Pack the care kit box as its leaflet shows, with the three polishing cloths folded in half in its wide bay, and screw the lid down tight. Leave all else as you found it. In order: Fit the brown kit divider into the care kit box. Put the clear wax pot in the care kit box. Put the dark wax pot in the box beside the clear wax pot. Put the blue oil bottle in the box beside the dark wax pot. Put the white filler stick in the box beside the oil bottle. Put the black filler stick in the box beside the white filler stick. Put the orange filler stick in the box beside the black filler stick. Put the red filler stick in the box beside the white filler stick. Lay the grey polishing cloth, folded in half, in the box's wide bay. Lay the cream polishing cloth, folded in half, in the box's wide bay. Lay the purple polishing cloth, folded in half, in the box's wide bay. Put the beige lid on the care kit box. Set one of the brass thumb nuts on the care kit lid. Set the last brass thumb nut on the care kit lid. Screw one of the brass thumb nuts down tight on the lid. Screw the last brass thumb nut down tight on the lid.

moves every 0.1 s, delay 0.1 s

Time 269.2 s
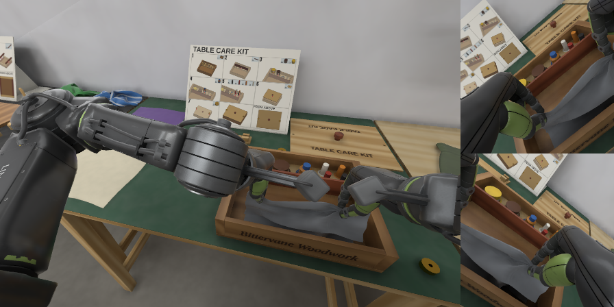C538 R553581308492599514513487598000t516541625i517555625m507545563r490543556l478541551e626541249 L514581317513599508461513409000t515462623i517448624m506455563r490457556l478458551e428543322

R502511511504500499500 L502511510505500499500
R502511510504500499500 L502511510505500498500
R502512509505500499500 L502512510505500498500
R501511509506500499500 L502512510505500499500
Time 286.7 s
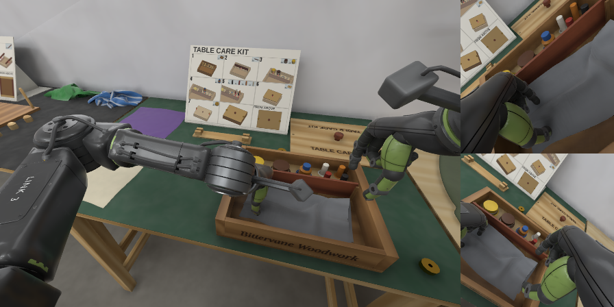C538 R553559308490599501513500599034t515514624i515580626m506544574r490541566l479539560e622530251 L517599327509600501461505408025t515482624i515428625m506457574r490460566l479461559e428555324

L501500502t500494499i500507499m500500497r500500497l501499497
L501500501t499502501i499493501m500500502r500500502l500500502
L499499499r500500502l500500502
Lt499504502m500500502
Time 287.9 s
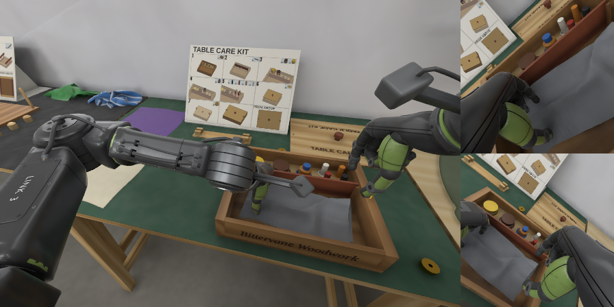C538 R552560309490599501513500599027t515518624i515577625m506544574r490541565l479539559e622531251 L517597328509600500460504408032t515487625i515423626m507456574r490460566l479461559e428554324

R496505507 L498476500499500500500t500496500
R496505507i500503501 L496476500
R496505506 L493477500499500499500
R496505506 L491478500499500499500
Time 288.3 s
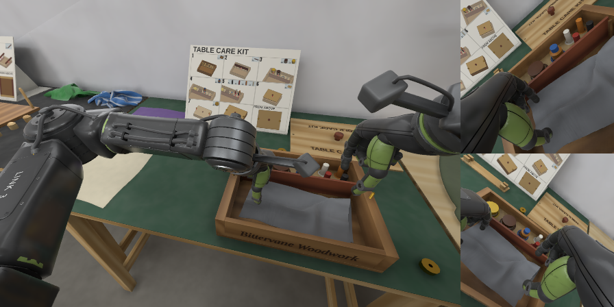C538 R551562312490599501513500599029t515517624i515577625m506544575r490540566l478539560e621531254 L516588328509600499460503408030t515484624i515423626m507456574r490460566l479461559e428549323

R495505507i500499500 L490478500499500500500
R495505507 L490478501498500500500e491487495
R496505507 L490479501
R496505506 L489479500499500500500
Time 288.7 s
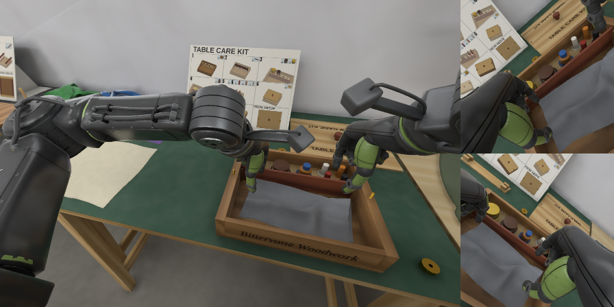C538 R550565315490599501513500599029t515516624i515577626m506544575r490540566l478539560e619532257 L512579328510599497461501408029t515484624i515423626m507456574r490460566l479461559e424545321

R496504506 L490480500
R497504505 L492482500499500500500
R498503504 L494488500
L496492499
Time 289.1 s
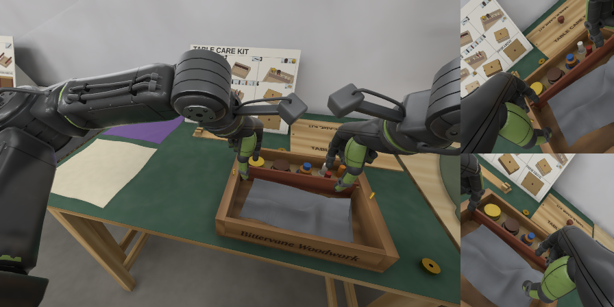C538 R548567318490599501513500599029t515516624i515577626m506544575r490540566l478539560e618532260 L508570328510599495460500408029t515484624i515423626m507456574r490460566l479461559e421541319

R499500500
R499499499500499500500 L499498499
hold
hold
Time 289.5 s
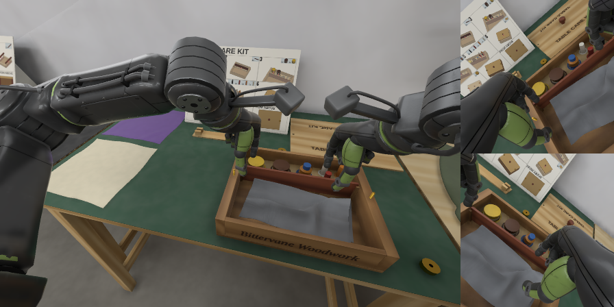C538 R548568319490599501513500599029t515516624i515577626m506544575r490540566l478539560e618533260 L507568328510599495460499408029t515484624i515423626m507456574r490460566l479461559e420540319

B500501500
B500506500
B500515500
B500526500
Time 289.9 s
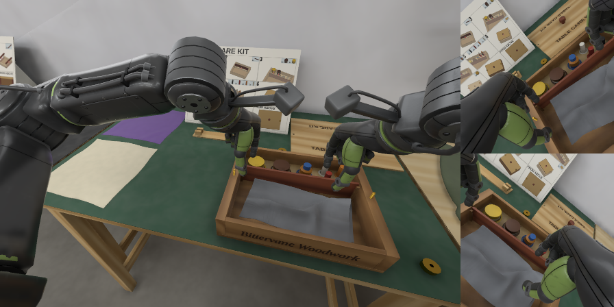C538 R548568319490599501512500599029t515516624i515577626m506544575r490540566l478539560e617533260 L507568329510599495461499408029t515484624i515423626m507456574r490460566l479461559e419540319

B500536501
B500545501
B500551501
B500557500
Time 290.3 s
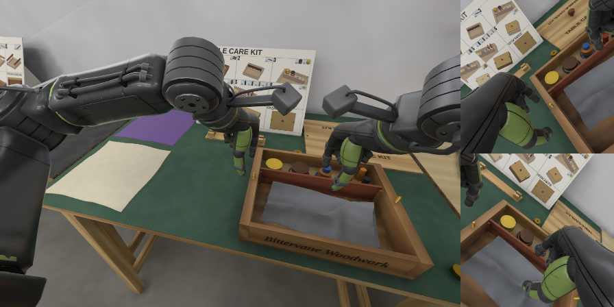C539 R541568320490599501512500599029t515516624i515577626m506544575r490540566l478539560e611532262 L501568330510599495461499408029t515484624i515423626m507456574r490460566l479461559e412541320

B500561500
B500565501
B500565501
B500565501
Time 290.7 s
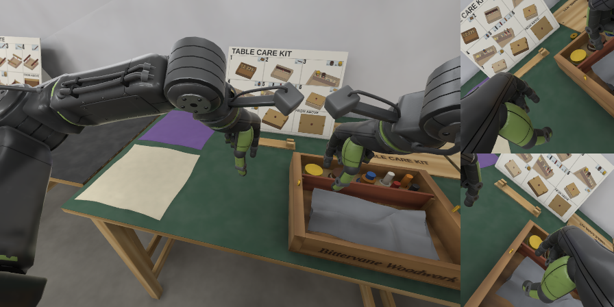C538 R545566320490599501512500599029t515516624i515577626m506544575r490540566l478539560e615531261 L505567329510599495460499408029t515484624i515423626m507456574r490460566l479461559e417539320

B500563501
B500559501
B500553501
B500547500
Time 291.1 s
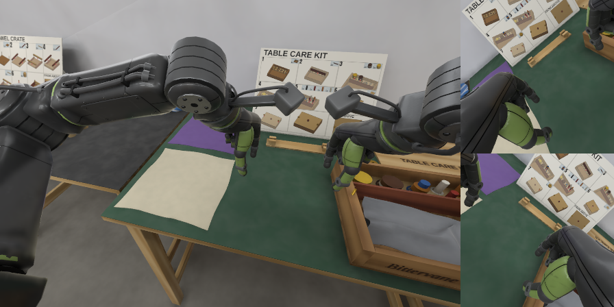C539 R545565318490600501512500599029t515516624i515577626m506544575r490540566l478539560e616530259 L504566327510599495461499408029t515484624i515423626m507456574r490460566l479461559e417538317

B500539500
B500530500
B500520501
B500510500
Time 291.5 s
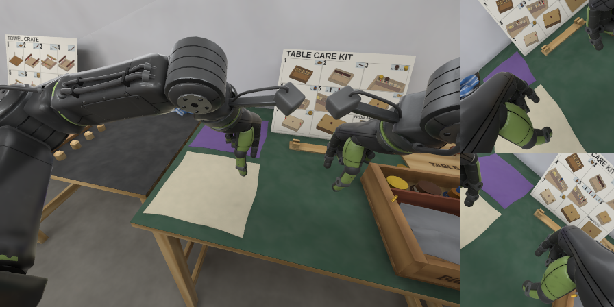C539 R546567319490600501513500599029t515516624i515577626m506544575r490540566l478539560e617532259 L506567329510599495460499408029t515484624i515423626m507456574r490460566l479461559e419539320

hold
hold
hold
hold
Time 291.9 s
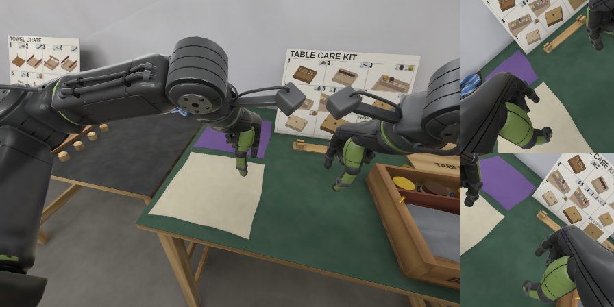C539 R549565319490599501513500599029t515516624i515577626m506544575r490540566l478539560e619529260 L508565329510599495460499408029t515484624i515423626m507456574r490460566l479461559e420537320

hold
hold
hold
R499499499 L499499499
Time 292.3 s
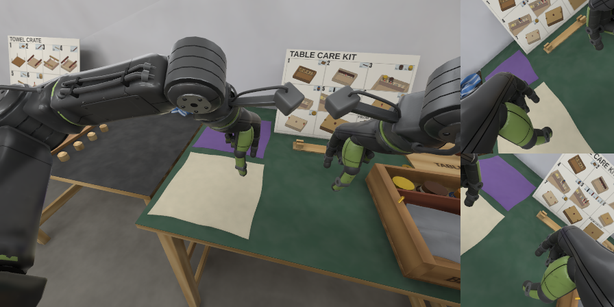C539 R548565319490599501513500599029t515516624i515577626m506544575r490540566l478539560e618529260 L507565329510599495460499408029t515484624i515423626m507456574r490460566l479461559e420537319

R495501501 L495501501
R490503503 L490503503
R483506506 L483505506
R478508508 L477508508
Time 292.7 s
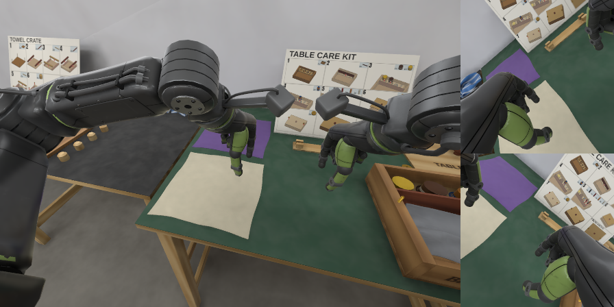C539 R545566320490599501513500599029t515516624i515577626m506544575r490540566l478539560e617529262 L504566330510599495460499408029t515484624i515423626m507456574r490460566l479461559e417538319

R475509509 L473509510
R474509509 L473509510
R474509509 L473509510
R474509509 L474509510
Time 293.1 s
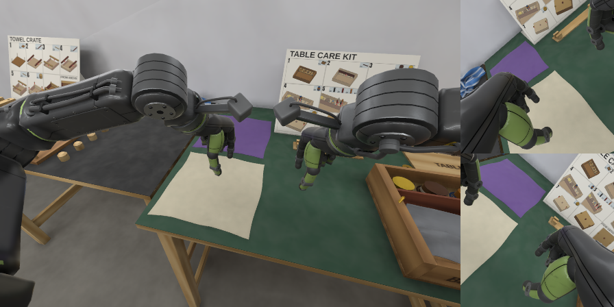C539 R534570325490599501513501599029t515516624i515577626m506544575r490540566l478539560e609528272 L493571335510599495460499408029t515484624i515423626m507456574r490460566l479461559e407543314

R474510509 L473510510
R474510510 L473509510
R474510510 L474509510
R475509509e476499516 L474510510
